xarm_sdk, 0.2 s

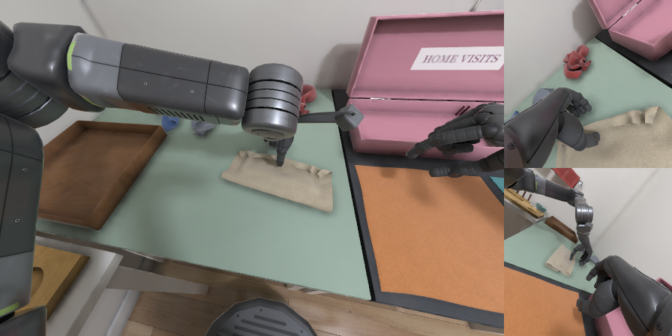R 497 -230 872, 13 48 -87, 23 84 50, 25, tips 15 19 124, 15 75 125, 6 43 74, -10 40 66, -22 39 59. L 555 21 802, 0 0 -100, -100 -1 0, 46, tips 15 -16 124, 21 -77 126, 4 -78 125, -13 -77 122, -27 -79 109. Base. Head 12 32. Camera 262 16 1115, 59 17 -79, 19 -98 -7
right.set_servo_cartesian([497.2, -229.7, 871.5, 150.2, -0.1, 165.0])
right.set_gripper_position(221)
right.move_thumb(15.2, 19.0, 124.4)
right.move_index(14.7, 74.9, 125.3)
right.move_middle(6.5, 43.1, 74.2)
right.move_ring(-10.0, 40.0, 65.7)
right.move_little(-21.5, 39.4, 59.1)
left.set_servo_cartesian([555.2, 21.0, 802.1, -179.8, -0.2, -89.7])
left.set_gripper_position(411)
left.move_thumb(15.0, -16.0, 124.4)
left.move_index(20.9, -76.7, 125.6)
left.move_middle(4.0, -78.0, 125.2)
left.move_ring(-12.6, -77.1, 121.6)
left.move_little(-27.4, -78.7, 109.2)
base.move(0.0, 0.0, 0.0)
head.move(11.6, 31.5)

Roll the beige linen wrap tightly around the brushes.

right.set_servo_cartesian([496.8, -229.7, 871.9, 150.2, -0.1, 165.0])
right.set_gripper_position(220)
right.move_thumb(15.3, 19.1, 124.4)
right.move_index(14.7, 74.6, 125.3)
right.move_middle(6.5, 42.9, 73.5)
right.move_ring(-10.1, 40.1, 65.7)
right.move_little(-21.2, 38.7, 58.9)
left.set_servo_cartesian([553.0, 30.7, 814.0, -179.8, -0.2, -89.7])
left.set_gripper_position(230)
left.move_thumb(15.0, -26.9, 124.4)
left.move_index(20.9, -63.7, 125.6)
left.move_middle(4.0, -66.0, 125.1)
left.move_ring(-12.6, -65.1, 121.6)
left.move_little(-27.4, -66.7, 109.2)
base.move(-0.1, -0.1, 0.0)
